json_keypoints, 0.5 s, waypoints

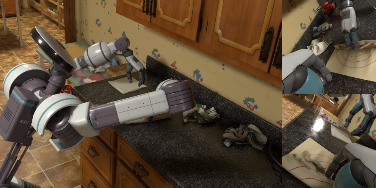R 668 -49 945, 4 10 -99, 30 95 10, 29, tips 22 33 153, 30 82 154, 6 84 154. L 751 192 1037, 0 0 -100, -42 91 0, 45, tips 21 -26 153, 30 -91 155, 6 -91 154. Base. Camera -399 -1274 1957, 56 68 -47, 79 -61 6
{"right": {"points": [663.1, -60.9, 1064.7, 661.1, -72.8, 942.8, 675.8, -26.0, 948.0], "thumb": [21.5, 33.2, 153.0], "index": [29.5, 82.4, 154.3], "middle": [6.2, 83.5, 154.1]}, "left": {"points": [751.0, 192.5, 1156.5, 736.8, 221.9, 1036.6, 764.2, 163.1, 1036.5], "thumb": [20.9, -25.6, 152.8], "index": [29.6, -90.7, 154.7], "middle": [5.8, -91.0, 154.5]}, "base": [0.0, 0.0, 0.000]}

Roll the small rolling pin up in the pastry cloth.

{"right": {"points": [669.5, -75.9, 1061.9, 665.6, -98.6, 943.0, 672.6, -66.1, 941.2], "thumb": [21.7, 36.7, 151.6], "index": [29.5, 79.0, 153.4], "middle": [6.2, 81.4, 153.5]}, "left": {"points": [751.4, 192.1, 1156.4, 737.1, 221.6, 1036.4, 764.6, 162.6, 1036.3], "thumb": [21.1, -25.4, 152.8], "index": [29.5, -90.8, 154.7], "middle": [5.8, -91.1, 154.4]}}
